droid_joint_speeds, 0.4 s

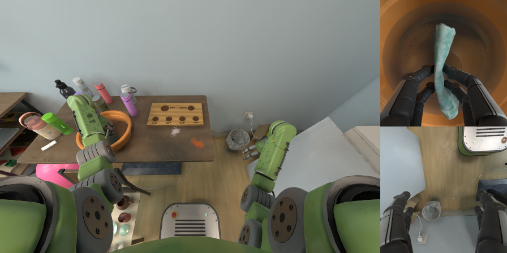R joints 30 -14 51 76 120 148 0, 413 -391 787, 0 0 -100, 1 100 0, 126, tips 18 -74 147, 18 74 147, -18 74 147, -18 -74 147. L joints 34 37 20 46 134 129 23, 554 516 817, 0 0 -100, -23 97 0, 0, tips 18 2 146, 18 -13 146, -18 -8 147, -18 7 147. Torso joints 644. Base. Head 0 53. Camera 107 1 1482, 60 0 -80, 0 -100 0

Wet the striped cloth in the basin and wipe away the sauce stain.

[0.00, 0.00, 0.00, 0.00, 0.00, 0.00, 0.00, 0.00, 0.000, 0.000, 0.000, 0.000, 0.000, 0.000, 0.000, 0.000, 0.000, 0.000, 0.000, 0.000, 0.00, -0.01, 0.04, 0.00, -0.04, 0.06, -0.03, 1.00, 0.000, 0.000, 0.000, 0.000, 0.000, 0.000, 0.000, 0.000, 0.000, 0.000, 0.000, 0.000, 0.000, 0.000, 0.000, 0.000, 0.00, 0.00]
